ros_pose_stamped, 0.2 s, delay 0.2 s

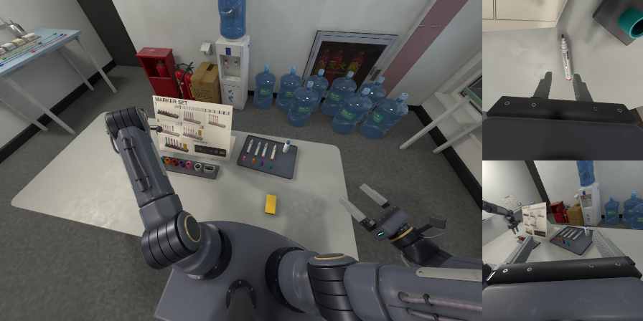R 312 -279 288, 73 68 -11, 64 -73 -24, 110. L 446 675 64, -16 30 -94, -88 -47 0, 39. Base. Head 14 56. Camera 41 18 760, 54 14 -83, 24 -97 0
right_pose: {position: {x: 0.3124, y: -0.2786, z: 0.2879}, orientation: {x: -0.722, y: -0.186, z: -0.585, w: 0.319}}
right_gripper: {position: 0.1100}
left_pose: {position: {x: 0.4460, y: 0.6753, z: 0.0635}, orientation: {x: -0.845, y: 0.506, z: 0.149, w: 0.088}}
left_gripper: {position: 0.0393}
base: {forward: 0.0000, left: 0.0000, turn_left: 0.000}
head: {pan: 0.245, tilt: 0.977}

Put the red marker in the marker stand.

right_pose: {position: {x: 0.3125, y: -0.2786, z: 0.2878}, orientation: {x: -0.722, y: -0.186, z: -0.585, w: 0.319}}
left_pose: {position: {x: 0.4442, y: 0.6748, z: 0.0568}, orientation: {x: -0.845, y: 0.505, z: 0.150, w: 0.088}}
base: {forward: 0.0001, left: -0.0001, turn_left: 0.000}
head: {pan: 0.243, tilt: 0.977}
